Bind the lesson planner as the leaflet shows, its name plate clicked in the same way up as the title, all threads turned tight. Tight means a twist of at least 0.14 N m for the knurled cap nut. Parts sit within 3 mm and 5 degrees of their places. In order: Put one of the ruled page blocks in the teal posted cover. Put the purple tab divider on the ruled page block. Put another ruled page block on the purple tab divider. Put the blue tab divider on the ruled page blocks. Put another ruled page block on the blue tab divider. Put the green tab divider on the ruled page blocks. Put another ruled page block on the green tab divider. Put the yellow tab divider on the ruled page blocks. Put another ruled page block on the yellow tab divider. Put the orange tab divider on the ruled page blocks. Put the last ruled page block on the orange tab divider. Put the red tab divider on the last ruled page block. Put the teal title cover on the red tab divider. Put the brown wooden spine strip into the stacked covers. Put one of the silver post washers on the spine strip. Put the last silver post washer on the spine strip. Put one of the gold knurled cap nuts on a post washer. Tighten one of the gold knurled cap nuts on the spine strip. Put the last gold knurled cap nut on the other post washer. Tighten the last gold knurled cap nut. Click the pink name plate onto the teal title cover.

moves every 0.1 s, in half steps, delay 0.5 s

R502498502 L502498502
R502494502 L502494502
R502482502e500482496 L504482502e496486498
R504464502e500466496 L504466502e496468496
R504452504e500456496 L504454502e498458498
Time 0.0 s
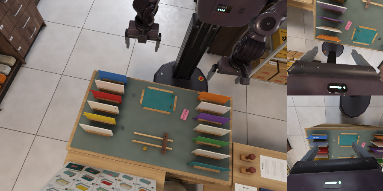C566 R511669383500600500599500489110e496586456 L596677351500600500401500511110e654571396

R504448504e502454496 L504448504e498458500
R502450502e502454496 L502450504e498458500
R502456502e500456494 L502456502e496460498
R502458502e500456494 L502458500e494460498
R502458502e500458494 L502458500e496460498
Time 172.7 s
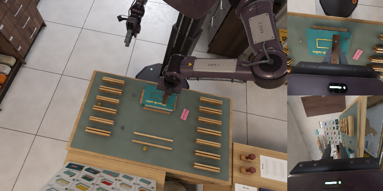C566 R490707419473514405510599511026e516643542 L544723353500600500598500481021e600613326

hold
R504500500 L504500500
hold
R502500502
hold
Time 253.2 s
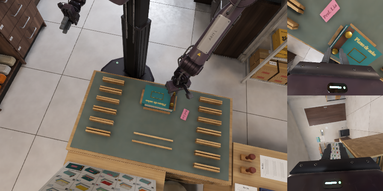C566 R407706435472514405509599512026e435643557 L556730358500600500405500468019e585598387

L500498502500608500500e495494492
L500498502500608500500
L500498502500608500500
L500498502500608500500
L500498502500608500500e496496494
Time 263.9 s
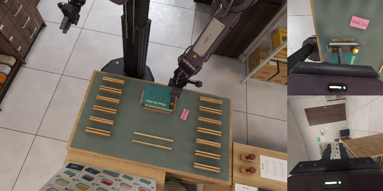C566 R407706435472514405509599512026e435643557 L556731358500600500470500405019e576590374

L498498502500394500500e509506513
L500498502500392500500
L500498502500392500500
L500498502500392500500
L498500502498392500500
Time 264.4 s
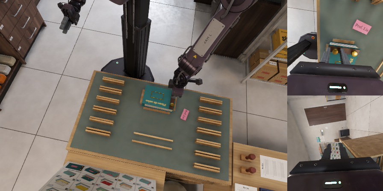C566 R407706435472514405509599512026e435643557 L556731358500600500494500400030e576590374

L498500502500392500500
L498498502500392500500e509506511
L498498502500392500500
L500498502500392500500
L500498502500392500500
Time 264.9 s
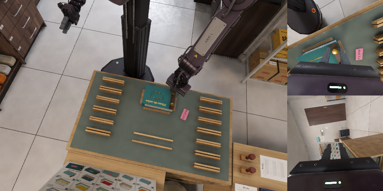C566 R407706435472514405509599512026e435643557 L556731358500600500588500452030e578591377

L498498502500394500500
L498498502500394500500e507508511
L500498502500392500500
L500498502500392500500
L500500502500392500500
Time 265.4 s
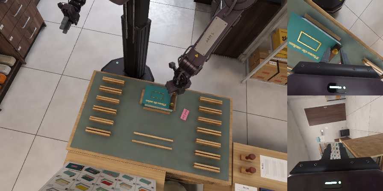C566 R407706435472514405509599512026e435643557 L556731358500600500591500541030e580592379

L498500502500392500500e509508513
L498498502500392500500
L498498502500392500500
L500498502500392500500
L500498502500392500500
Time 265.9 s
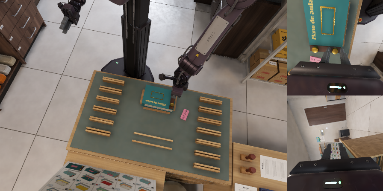C566 R407706435472514405509599512026e435643557 L556731358500600500513500599030e581594381

L500498502500392500500e509508515
L500500502500392500500
L498498500500392502500
L498498502500400502500
L500498504500438500500
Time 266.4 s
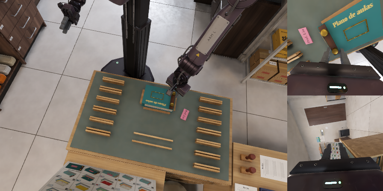C566 R407706435472514405509599512026e435643557 L556731358500600500422500562030e583596383

L498498502500478500500
hold
L498500500500500500470
hold
L500498502
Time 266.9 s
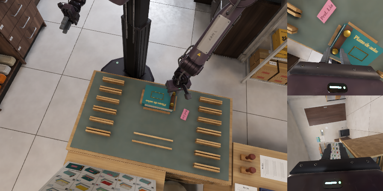C566 R407706435472514405509599512026e435643557 L556731358500600500405500469030e585598387

hold
hold
hold
L498498502500508500500
L498498502500546500500
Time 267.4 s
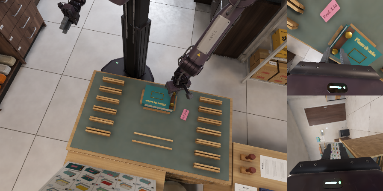C566 R407706435472514405509599512026e435643557 L556731358500600500406500467026e585598386

L498498502500586500500e498496496
L498498502500604500500
L500498502500608500500
L500498502500608500500
L500498502500608498500
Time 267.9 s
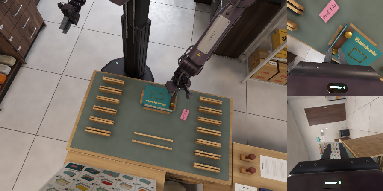C566 R407706435472514405509599512026e434643557 L556731358500600500402500482018e584597386

L500498502498608500500
L500498502498608500500e496496496
L500498502500608498500
L500498502500608498500
L500498502498608500500
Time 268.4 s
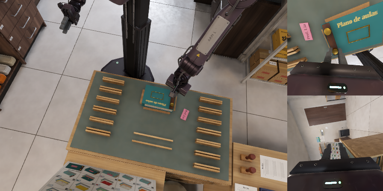C566 R407706435472514405509599512026e435643557 L556731358500600500425500566018e583596384

L500498502500608500500
L500498502500608500500e496498496
L500498502498608500500
L500498502500608500500
L500498502500608500500
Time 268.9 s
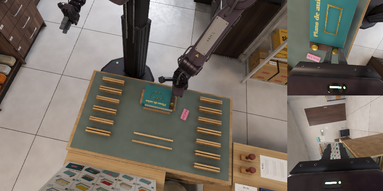C566 R407706435472514405509599512026e435643557 L556731358500600500518500598018e581594381

L498498502500608500500
L498498502500608500500e496498494
L498498502498608500500
L498498502498608500500
L498498502500608500500
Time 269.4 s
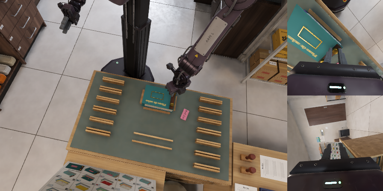C566 R407706435472514405509599512026e435643557 L556731358500600500597500525018e579592378

L498498502500608500500
L498498502500608500500e496498496
L498498502500608500500
L498498502500608500500
L498498502500602500500
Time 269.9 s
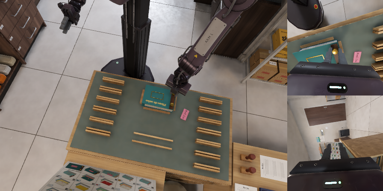C566 R407706435472514405509599512026e435643557 L556731358500600500572500430018e578591376

L498498502500564500500
hold
hold
hold
L498498502500500500512
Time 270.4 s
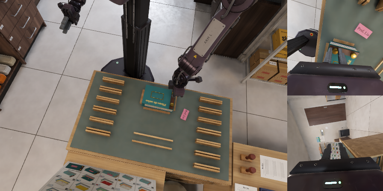C566 R407706435472514405509599512026e435643557 L556731358500600500479500402018e576590374

hold
hold
hold
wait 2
L502500502500476500500
L502500502500432500500
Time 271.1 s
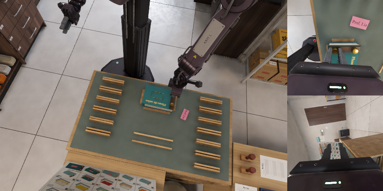C566 R407706435472514405509599512026e435643557 L555731358500600500470500405026e576590374

L500498502498402500500e509506513
L498498502498392498500
L498498502500392500500
L500498504500392500500
L500498502500392500500
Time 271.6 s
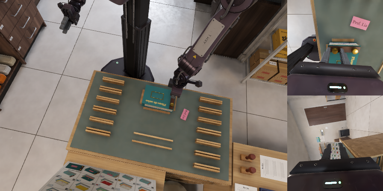C566 R407706435472514405509599512026e435643557 L556731358500600500484500401030e576590374

L500498502500392500500
L498498500500392500500
L498498502500392500500e509506511
L500498502500392500500
L500498502498392500500
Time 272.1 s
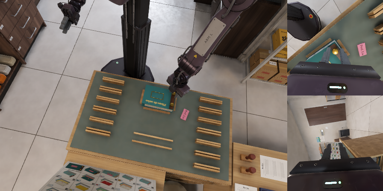C566 R407706435472514405509599512026e435643557 L556731359500600500576500435030e578592376

L500500502500392500500
L498500502500392500500
L498498502500392500500e509508513
L498498502500392500500
L498498502500392500500
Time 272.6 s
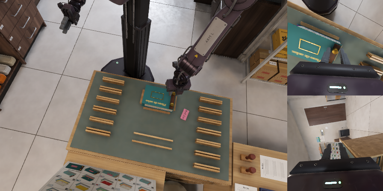C566 R407706435472514405509599512026e435643557 L556731358500600500595500531030e580593379

L500498504500394500500
L500498502500392500500
L498498500500392500500e507508511
L500500502500392500500
L500500502500392500500
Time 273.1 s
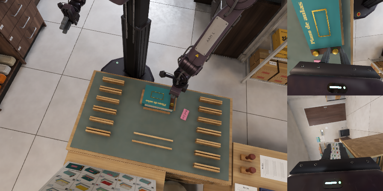C566 R407706435472514405509599512026e435643557 L556731358500600500532500595030e581594381

L500498502500392500500
L498498502500392500500e509510515
L498498502500392500500
L498498502500392500500
L500498502500416500500
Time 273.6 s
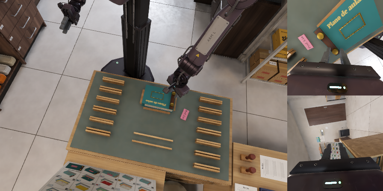C566 R407706435472514405509599512026e435643557 L556731359500600500428500570030e583596383

L500498502500462500500
L500500502500492500500
hold
L498498502500500500470
hold
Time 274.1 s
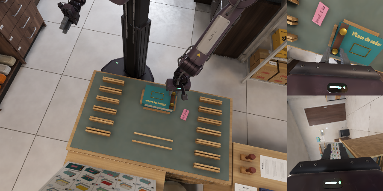C566 R407706435472514405509599512026e435643557 L556731358500600500403500477030e585598386

hold
hold
hold
hold
L500498502500524500500
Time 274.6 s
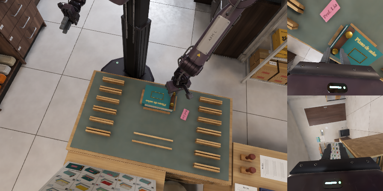C566 R407706435472514405509599512026e435643557 L556731358500600500405500468030e585598386

L500498502500566500500
L500498502500594500500e496496494
L498498502500602500500
L498498502500602500500
L498498502500602500500
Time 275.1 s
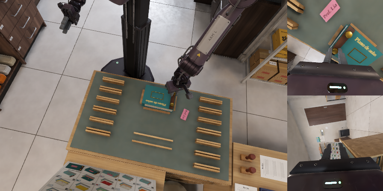C566 R407706435472514405509599512026e435643557 L556731358500600500403500474018e585598386

L498498502500602500500
L498498502500602500500e496496496
L498498502500604500500
L498498502500604500500
L498498502500602500500
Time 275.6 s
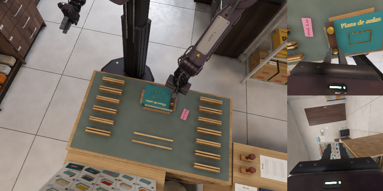C566 R407706435472514405509599512026e435643557 L556731358500600500416500555018e583596384

L498498502500602500500
L498498502500604500500
L498498502500604500500e498498496
L498498502500602500500
L498498502500602500500
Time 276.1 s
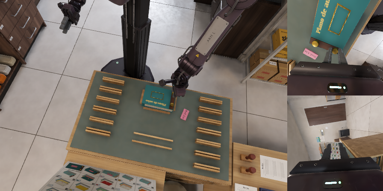C566 R407706435472514405509599512026e434643557 L556731358500600500508500600018e581594381

L498498502500604500500
L498498502500604500500
L500498502500602500500
L500498502500604500500e498498498
L500498502500580500500
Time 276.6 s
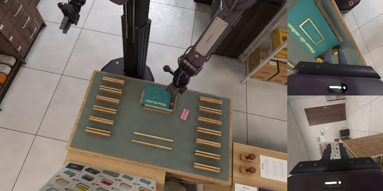C566 R407706435472514405509599512026e435643557 L556731358500600500587500549018e580593379

L500498502500538500500
hold
hold
L500498502500546500500
L500498502500590500500
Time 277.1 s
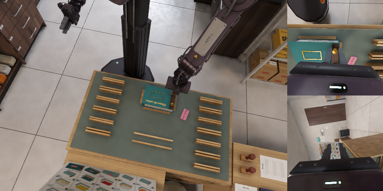C566 R407706435472514405509599512026e435643557 L556731358500600500592500461018e579592377

L500498502498604500500
L498498502498604500500
L500498502500604498500
L500498502500598500500
L498498502500562500500e500500500
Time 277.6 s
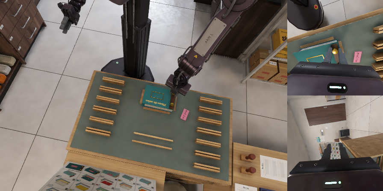C566 R407706435472514405509599512026e435643557 L556731358500600500579500438019e578592377

hold
L498498502500504500500
hold
L498498502500504500500
L498498502500522500500
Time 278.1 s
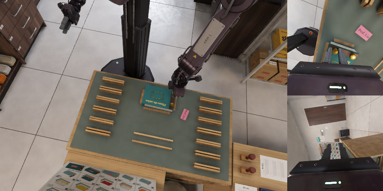C566 R407706435472514405509599512026e435643557 L556731358500600500497500400019e576591375

L498498502500540500500
L500498502500530500500
hold
hold
hold
hold
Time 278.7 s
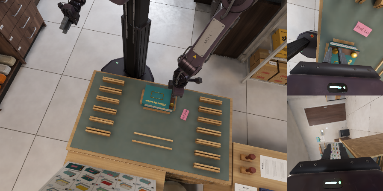C566 R407706435472514405509599512026e435643557 L556731358500600500484500401019e576591374

hold
L502498502
hold
hold
L502498502500500500511
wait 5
L498498502500476500500
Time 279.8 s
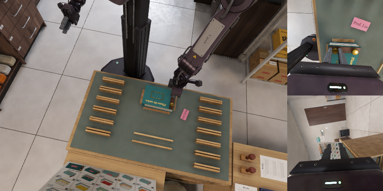C566 R407706435472514405509599512026e435643557 L556731358500600500476500403018e576590374

L498498502500434500500
L498500502500404500500
L500500502498396500500
L500498502498396500500e509506513
L498498502500394500500
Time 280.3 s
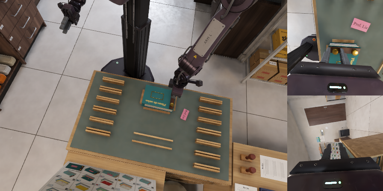C566 R407706435472514405509599512026e435643557 L556731358500600500483500402029e576590374

L498498502500394500500
L500498502500394500500
L498498502500394500500
L498498502500394500500
L500500502500394500500
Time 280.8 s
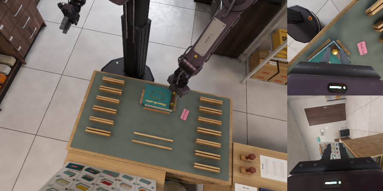C566 R407706435472514405509599512026e435643557 L556731358500600500571500429029e578592377

L500500502500396500500e509508511
L498498504500396500500
L498498502500394500500
L500498502500394500500
L498498500500394500500
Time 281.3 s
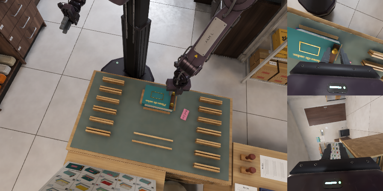C566 R407706435472514405509599512026e434643557 L556731358500600500597500522029e579592378

L500498502500394500500e507508511
L500500502500394500500
L500498502500394500500
L498498502500396500500
L498498502500396500500e509508515
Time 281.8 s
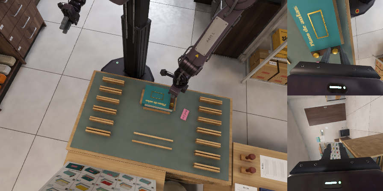C566 R407706435472514405509599512026e435643557 L556731358500600500533500594029e581594380

L498498502500394500500
L500498502500394500500
L500500502500394500500
L500500502500418500500
L498498502500462500500
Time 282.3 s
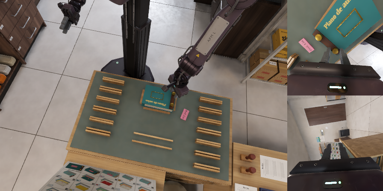C566 R407706435472514405509599512026e435643557 L556731358500600500439500579029e583596383

hold
hold
L500498502500500500470
hold
hold
